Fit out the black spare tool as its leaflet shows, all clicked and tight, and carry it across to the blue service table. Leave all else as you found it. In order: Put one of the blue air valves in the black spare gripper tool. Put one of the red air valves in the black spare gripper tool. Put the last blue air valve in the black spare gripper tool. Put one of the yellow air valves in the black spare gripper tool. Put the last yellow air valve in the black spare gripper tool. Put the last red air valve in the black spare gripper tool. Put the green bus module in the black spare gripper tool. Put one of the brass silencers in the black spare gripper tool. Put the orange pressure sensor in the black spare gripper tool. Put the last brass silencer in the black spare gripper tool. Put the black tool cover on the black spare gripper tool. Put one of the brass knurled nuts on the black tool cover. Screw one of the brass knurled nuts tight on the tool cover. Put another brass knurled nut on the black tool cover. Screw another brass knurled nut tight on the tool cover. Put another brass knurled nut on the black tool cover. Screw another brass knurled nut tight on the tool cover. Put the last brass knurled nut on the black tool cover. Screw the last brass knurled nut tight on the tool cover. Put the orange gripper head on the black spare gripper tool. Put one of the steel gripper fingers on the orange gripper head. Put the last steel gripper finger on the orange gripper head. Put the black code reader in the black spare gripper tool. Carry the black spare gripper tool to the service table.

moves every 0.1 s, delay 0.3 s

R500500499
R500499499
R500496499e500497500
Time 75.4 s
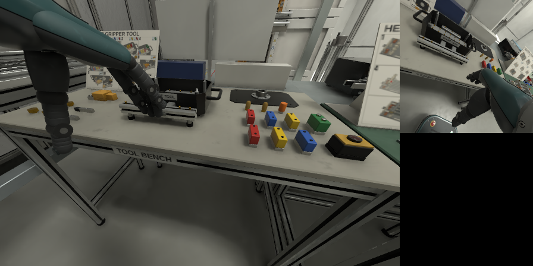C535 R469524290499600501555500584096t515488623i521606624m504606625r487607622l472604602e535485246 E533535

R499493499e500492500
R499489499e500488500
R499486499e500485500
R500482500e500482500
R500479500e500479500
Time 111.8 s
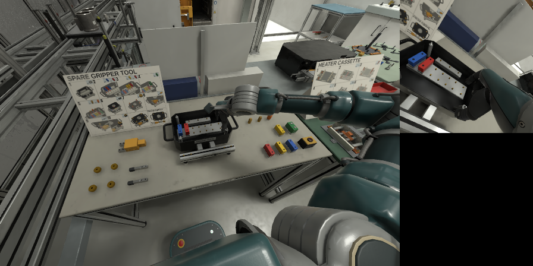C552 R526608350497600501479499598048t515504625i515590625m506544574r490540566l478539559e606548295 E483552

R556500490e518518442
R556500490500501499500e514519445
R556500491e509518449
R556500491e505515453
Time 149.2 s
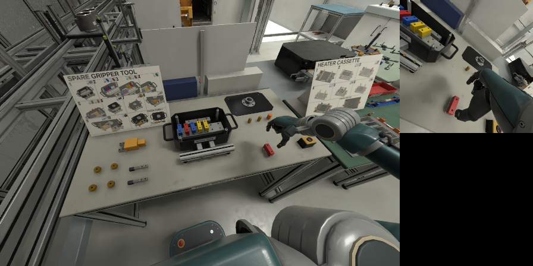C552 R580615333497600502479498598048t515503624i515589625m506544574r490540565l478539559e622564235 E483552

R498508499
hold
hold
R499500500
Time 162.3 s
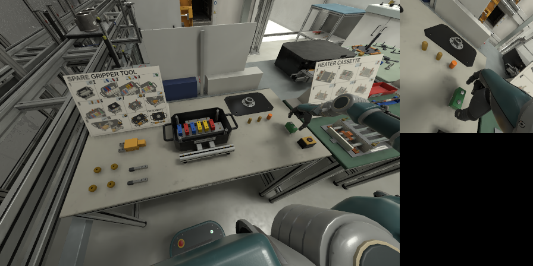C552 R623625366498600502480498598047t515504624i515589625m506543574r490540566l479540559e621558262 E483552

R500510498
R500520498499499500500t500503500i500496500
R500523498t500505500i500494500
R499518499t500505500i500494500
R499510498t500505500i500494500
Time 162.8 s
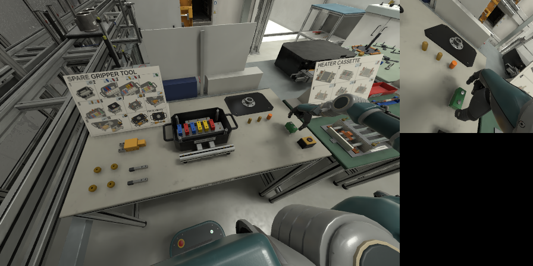C552 R623627366498600502480498598047t515504624i515589625m506543574r490540566l479540559e621558263 E483552

R498504498t500504500i500494500
Rt500504500i500495500
R498500499t500504500i500499500
Ri500496500
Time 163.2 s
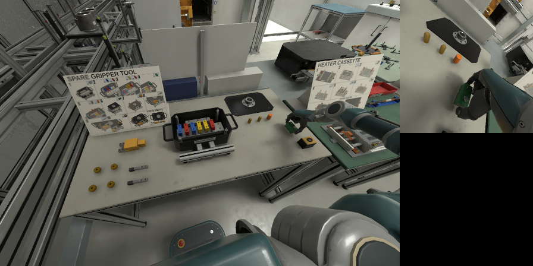C552 R623635366498600501479499598039t515509624i515582625m506543574r490540566l479540559e620558266 E483552

R499500498t501510499i501489499m500500498r500500498l500500498
Rt502517498i502482497m500500497r500500497
Rt502518498i502482497m500500497l501500497
Rt502519497i502480496m500500497r500500497
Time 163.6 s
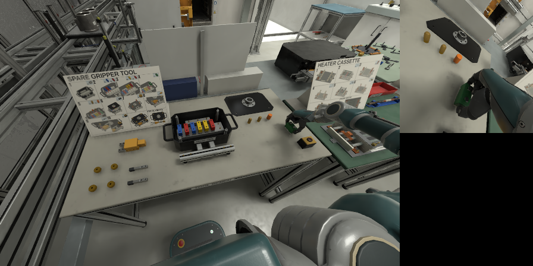C552 R623635366498600501479499598035t515512624i515579625m506543574r490540566l479540559e620557267 E483552

Rm500500497r500500497l501501498
R498497498m500500497l500500498
R498483498t501519498m500500497r500500497l500500498
R498467499
R497451500m500500497r500501497l500501498
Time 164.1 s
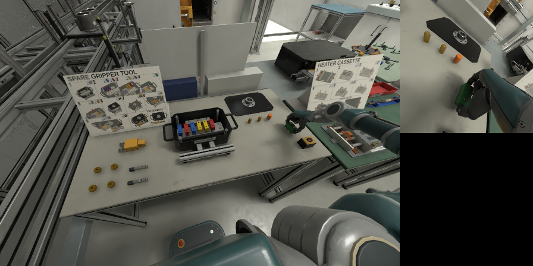C552 R623635366498600501479499598033t515513624i516578625m506544569r490540562l479540556e620557266 E483552

R494446499
R481449500
R466460500t501520497m500501498r500501498l500501498
R452476500
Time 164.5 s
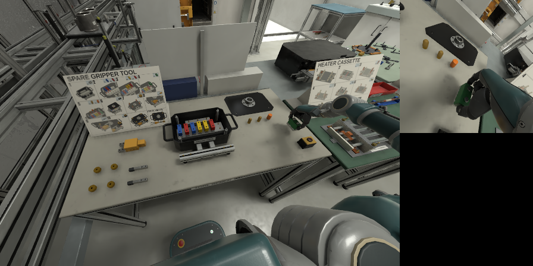C552 R623624366498600501479499598033t515513624i516578625m506544566r490540559l478540553e621558262 E483552

R445490499
R442497498i501480497r500502499
R442499498
R441499498
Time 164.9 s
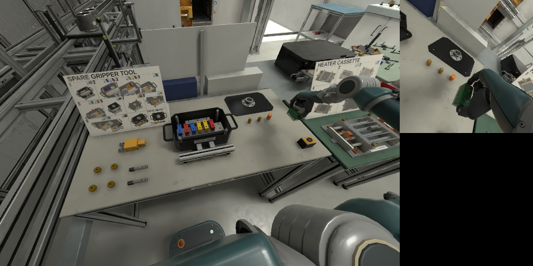C552 R611608366498600501479499598033t515513624i516578625m506544563r490541556l478542551e622558260 E483552

R441499498
R442499499
R442499499
R442499498500500501500
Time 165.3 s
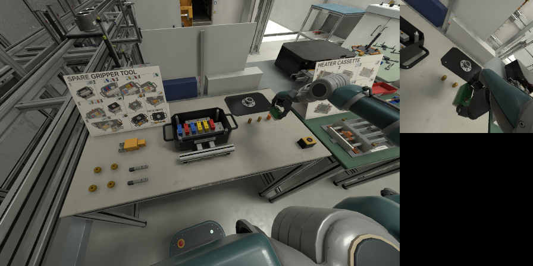C552 R588608366498600501479499598034t515513624i514578625m506545563r490543556l478542551e621556264 E483552

R442498498
R442499498
R442499498
R442501498e479492536
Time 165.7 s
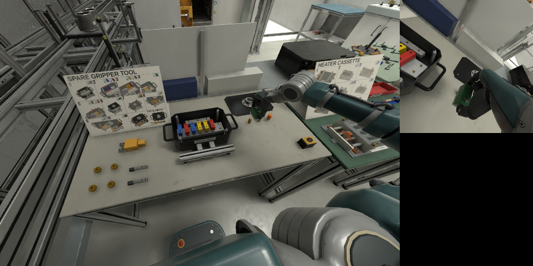C552 R564608366498600501479499598034t515513624i514578625m506545563r490543556l478542551e618554274 E483552

R444505499501500500500e477492537
R454517499e478496532
R466530497e480504526
R482533497e488507515
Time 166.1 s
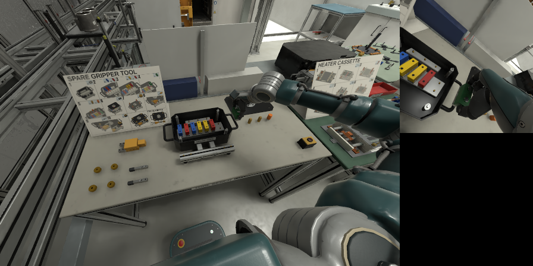C552 R541608365497600500479499598034t515513624i514578625m506545563r490543556l478542551e611552288 E483552

R493526498e495508507
R499515499t500520497i503480496e498504502
R500506498
R499501499
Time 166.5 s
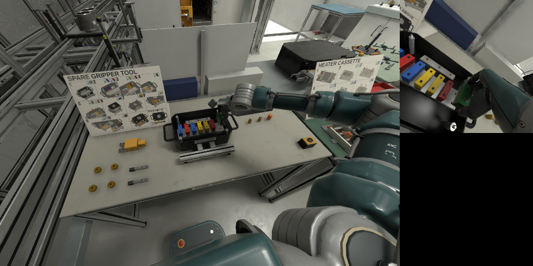C552 R527618365498600501479499598034t515513624i514578625m506545563r490543556l478542551e603552299 E483552

R499500499
hold
hold
hold
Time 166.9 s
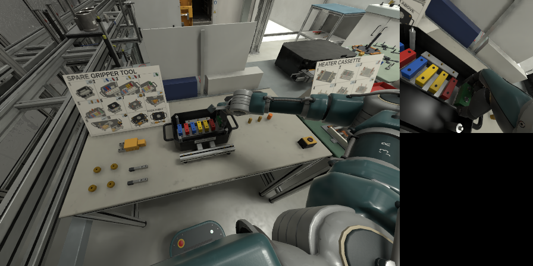C552 R526622365498600501480499598034t514513624i515578625m506545563r490543556l478542551e603552300 E483552

hold
R499501500499501501500
R499504501499502501500
R499506501499502501500
R499506499
R499506498
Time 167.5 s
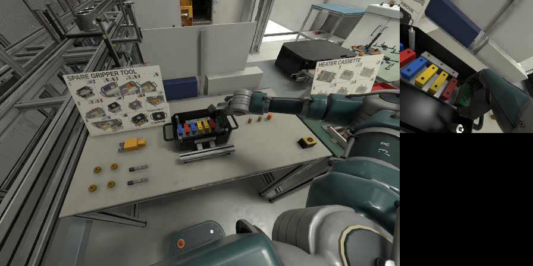C552 R526622366497600500480499598033t514513624i515578625m506545563r490543556l478542551e602553300 E483552

R499506498
hold
hold
R500503499t503524496i502477495
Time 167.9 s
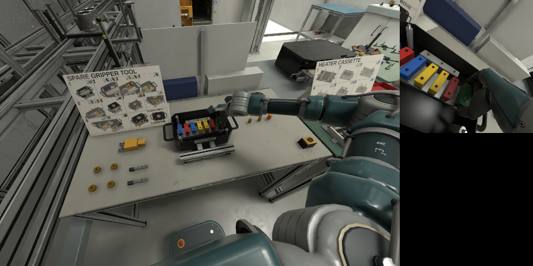C552 R526625366496600500482500598033t514513624i515578625m506545563r490543556l478542551e602553301 E483552

R500506498t504533492i503469491
R500509498t504534492i503468491
R500512498t504534492i504468491
R500514498
R501516498
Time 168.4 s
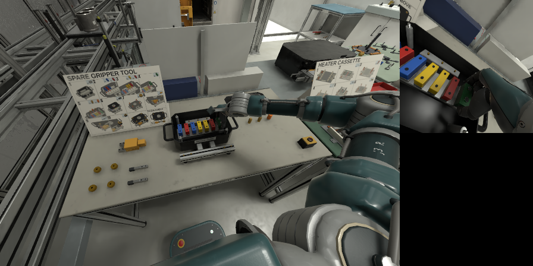C552 R526626366496600500481499598033t514513624i515577625m506545563r490543556l478542551e602554301 E483552

hold
hold
R500510498
R500506498
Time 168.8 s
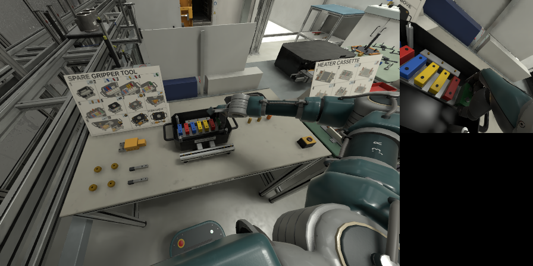C552 R526627367496600501481498598033t514513624i514577625m506545563r490543556l478542551e601555303 E483552

R500506498
R500506498
hold
hold
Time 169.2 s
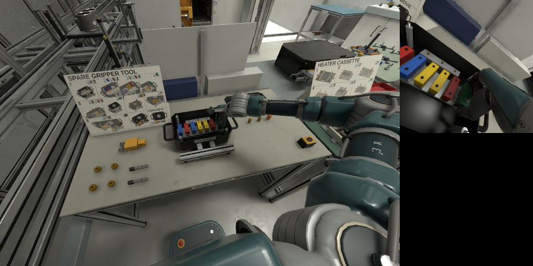C552 R526626367496600500482499598033t514513624i514577625m506545563r490543556l478542551e601554302 E483552

R500505498t502518498i502483497
R500503498t500501500i500500501
R500502498t500499500i500501500
R500500498t500499500i500501500
R500498498t500498500i500501500
R500496498t500498500i500502500
R499495498t500494500i500508500m500499504r500498504l500499503
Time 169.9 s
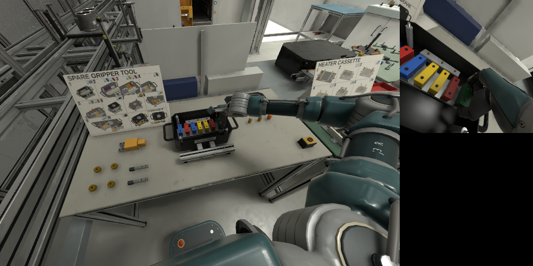C552 R526626366496600500482500598036t514511624i514579626m506545563r490543556l478542551e601554302 E483552

R499491498t501496500m500498507
R499482499t501498500i501505500m500498507r500498507l501498506
R500471500t501505500i501497500m500500508r500499507l501498507
R504463501500504500500t501510500i501490500m500501505l501499505e505488494
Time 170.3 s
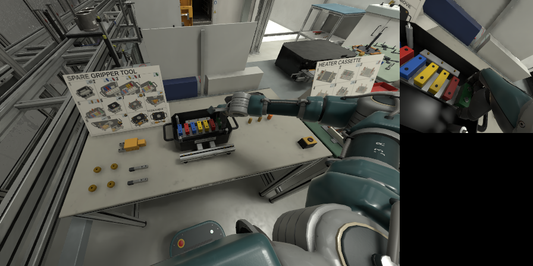C552 R526625366496600500482500598041t514508624i514582625m506544564r490543557l478541551e602554301 E483552

R509462502500508499500t500513500i500488500e505488494
R514472504500513499500t500511500i500488500e503492496
R518485505500517500500t500508500i500495500e502498497
R521495506499520500500t500501500i500496500e502499498
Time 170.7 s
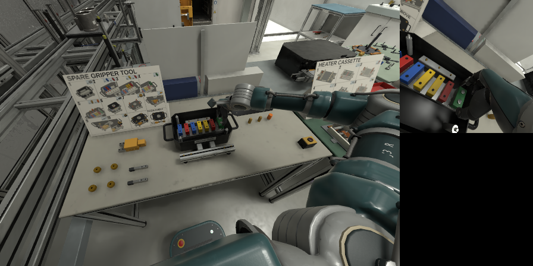C552 R527615366496600500483500599038t515510624i515583625m506543574r490540565l479539559e603551299 E483552

R522498506500520499500t500502500e501500499
R522500505500520499500i500496500e501499499
R522500505500520499500t501512498i501487497m500500498r500500498l500500498
R522499506500520499500t500501500i500498500m500500501r500500501l500500501
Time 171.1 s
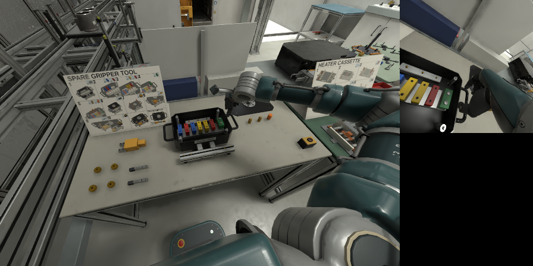C552 R534608368496600500506500600022t515521624i515573626m506543574r490540566l479539559e604550298 E483552

R521499506500520499500i499504500m500500501r500500501l500500501
R521499506500520499500i499507501
R521500505499520500500
R522500505499520500500
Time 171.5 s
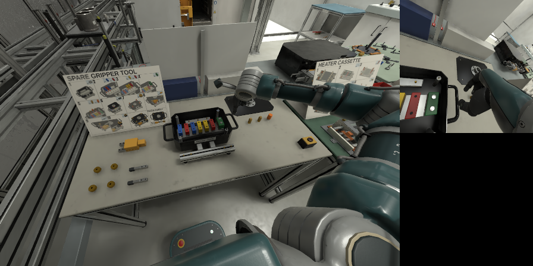C552 R544608371496600501533501594011t515527623i516564624m506543573r490540565l479539559e604549298 E483552

R522499506500520499500
R522499506500520499500
R522499506500520499500
R522499505500519499500e495496505
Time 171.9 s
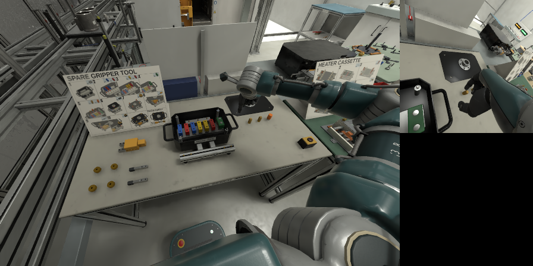C552 R553608374496600500558502581019t515523624i515570625m506543575r490540566l479539560e603549299 E483552

R521500505500519499500
R521503505500520499500
R519510505500519500500
R515523504500514500500
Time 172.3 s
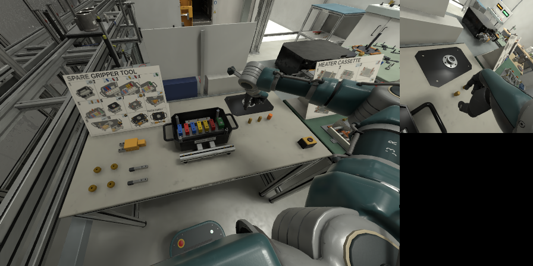C552 R562608377497600501579502562019t515523624i515570625m506543575r490540566l479539560e601549301 E483552

R510535501500509499500
R505536499
R501527499
R500515499
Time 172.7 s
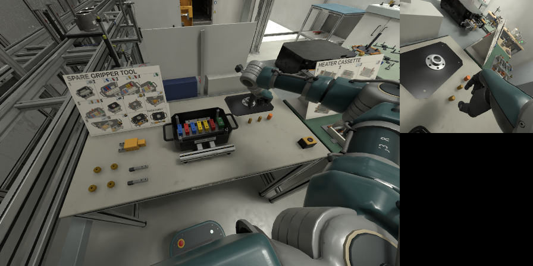C552 R570612379497600501592502540019t515523624i515570625m506543575r490540566l479539560e599550303 E483552

R499507498
R499502498
hold
hold
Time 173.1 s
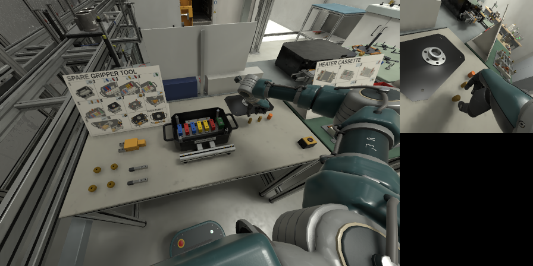C552 R571624379498600501593501537019t515523624i515570625m506543575r490540566l479539560e597554305 E483552

R500511499
R500521498t500503500i500498500e496504504
R500525498t500505500i500496500
R499519499t500505500i500496500
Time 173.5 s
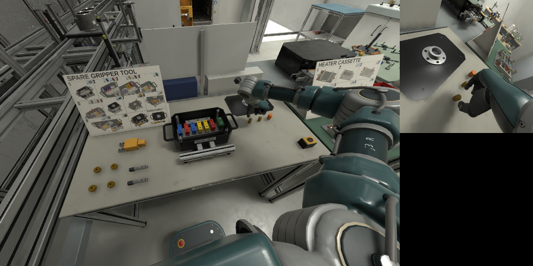C552 R571625379498600501593501537019t515523624i515570625m506543575r490540566l479539560e597554305 E483552

R499512498t500504500i500496500
R499505498t500504500i500496500
Rt500504500i500496500
Rt500504500i500496500
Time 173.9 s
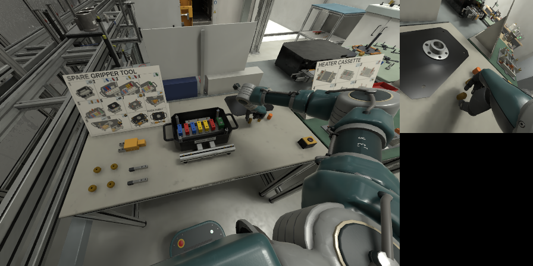C552 R572634379498600501593501537014t515527624i515567625m506543575r490540566l479539560e596556307 E483552

Rt500504500i500496500
Rt500504500i500495500
R500500499t500503499i500496499
Rt501510496i502490496m500500497r500500498l500500498
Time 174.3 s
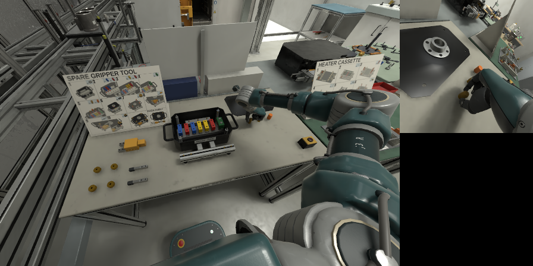C552 R571635379498600501593501537007t515531624i515563625m506543575r490540566l479539560e596557307 E483552

Rt502517494i503484494r500500497l501500497
Rt502518494i503484494m500500497
Rm500500497r500500497l501501497
Rm500500497r500500497
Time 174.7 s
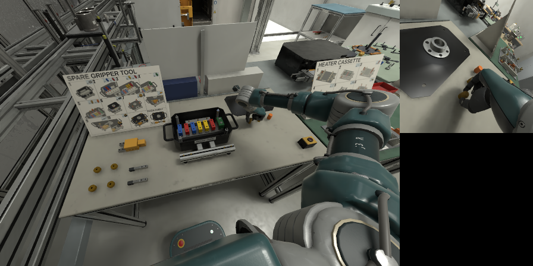C552 R572635379498600501593501537005t515532624i515561625m506544574r490540566l479539559e596557307 E483552

R499490499i502484494m500500497l500500498
R499475499m500500497r500500497l500500498
R498459499
R497448499m500500497r500501497l500501498
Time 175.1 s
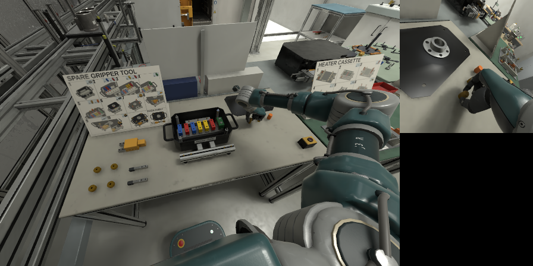C552 R572636379498600501593501537004t515533624i516560625m506544570r490540562l479540556e596557307 E483552

R488447499e501482498
R474454498m500500497r499501498l500501498
R458469497500500500500
R448484496
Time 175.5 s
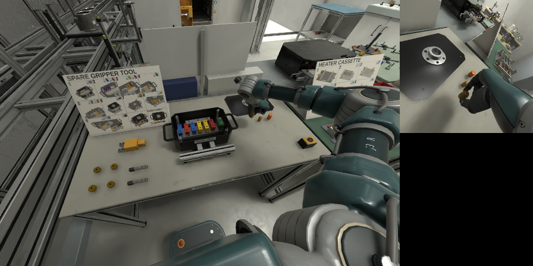C552 R571621379498600501593501537004t515533624i516560625m507544567r491541559l479540553e598553305 E483552

R443495495m500501499r500501499l500501499
R441499494e466497524
R441499494e464498523
R442499495e461499522
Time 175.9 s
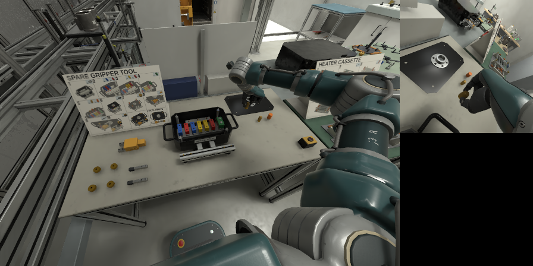C552 R557607379498600502593502537004t515533624i516560625m507544564r490541557l478541552e592547310 E483552

R442500495e459500520
R442499495
R442498495500499501500
R442499495e453493513
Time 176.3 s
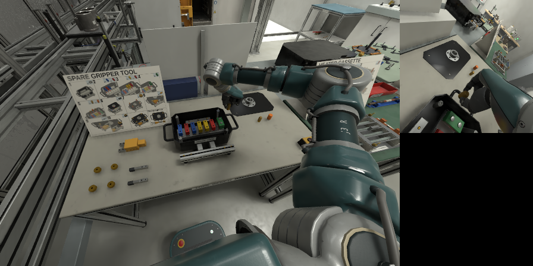C552 R533608377498600501593501537004t515533624i516560625m507545563r490542556l478542551e577548319 E483552

R442500495e449492511
R442501495e448496508
R448511494
R459525496
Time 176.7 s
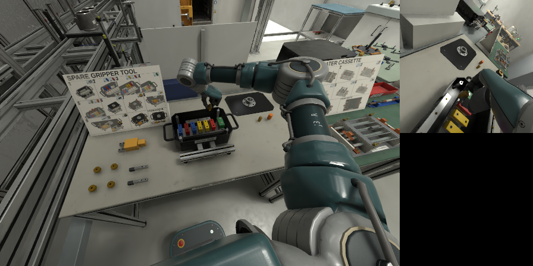C552 R510608375497600501593502538004t515533624i516560625m507545563r490542556l478542551e559547326 E483552

R474532497
R488531498
R497521498
R500511498
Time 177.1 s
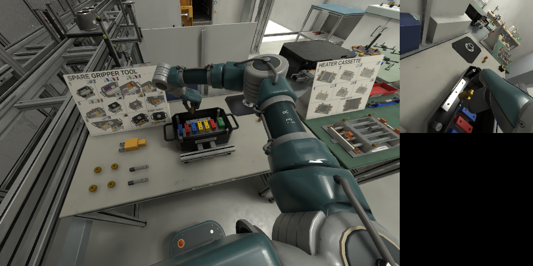C552 R489612374497600501593502538004t515533624i516560625m507545563r490542556l478542551e540549328 E483552

R499503499
R499501499
hold
hold
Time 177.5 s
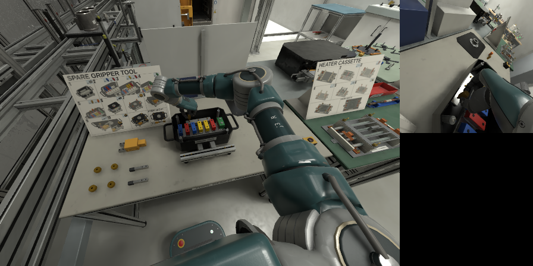C552 R486622373497600501593502538004t515533624i516560625m507545563r490542556l478542551e536554328 E483552

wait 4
R500500499
hold
hold
hold
R499502497501500499500
R499504497
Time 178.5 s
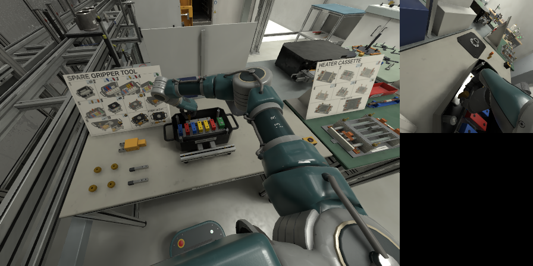C552 R486623374497600501593502538004t515533624i516560625m507545563r490542556l478542551e536555328 E483552

R499506497501500499500
R499506498
R499506498
R500506499
hold
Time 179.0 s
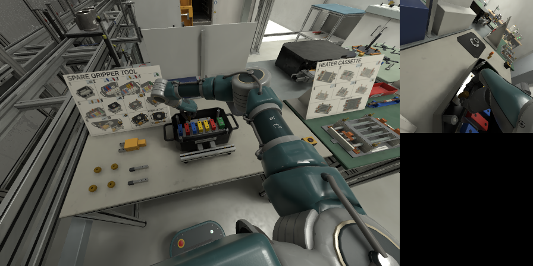C552 R486624373498600502593501538004t515533624i516560625m507545563r490542556l478542551e536556328 E483552

hold
hold
hold
hold
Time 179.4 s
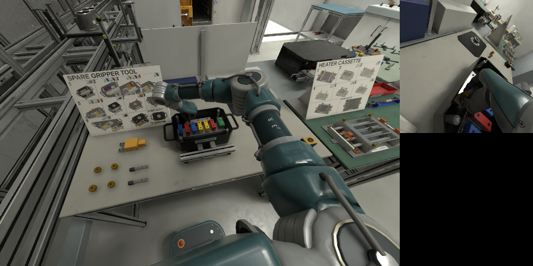C552 R486627373498600502593501538004t515533624i516560625m507545563r490542556l478542551e536557328 E483552

R499503498t503526490i504476490r500501500
R499506498t504530487i505472487
R499509499i504471486e495504500
R500512499t507529487e496505500
R500514498e496506500
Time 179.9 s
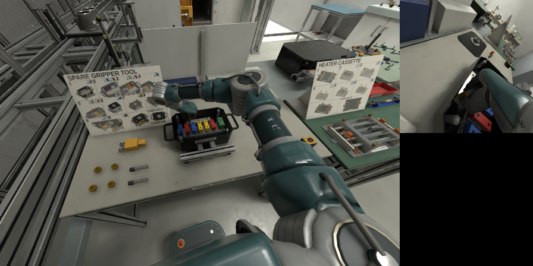C552 R486627373498600502593501538004t515534624i517560625m507545563r490542556l478542551e536557328 E483552

R501516498t507529487
hold
hold
R500511498
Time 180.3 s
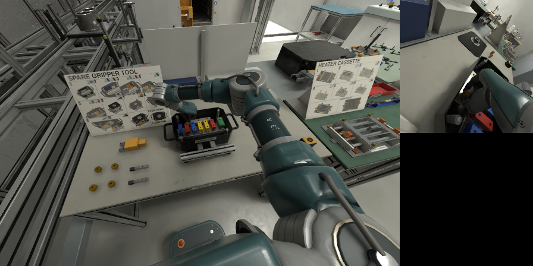C552 R486628374498600503593501538003t511535623i517560625m507545563r490543556l478542551e535557329 E483552

R500506497
R500506497
R500506497
hold
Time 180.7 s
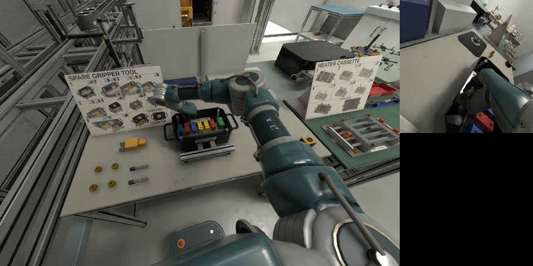C552 R486628375498600503593501538003t510534623i516559624m507545563r490543556l478542551e535557330 E483552

hold
R500505497t504516495i502485494
R500503498t499500500i500499500
R500501498t500499500i500501500
R500500497t500499500i500501500
R500498497t501499500i500502500
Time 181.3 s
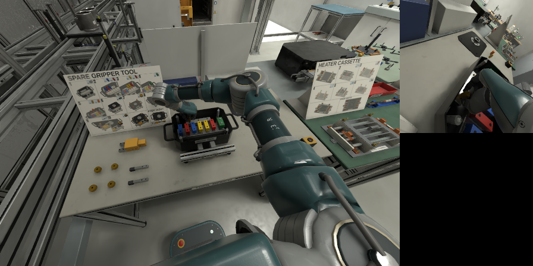C552 R486627374498600503593501538004t511534623i516560625m507545563r490543556l478542551e535557329 E483552

R500496498t501498500i500502500
R499494498t502494500i499506500m500498503r500498503l500498503
R499491499t503494500m500498507r500497504l500499503
R499482499t503496501m500499508r500498506l501498506
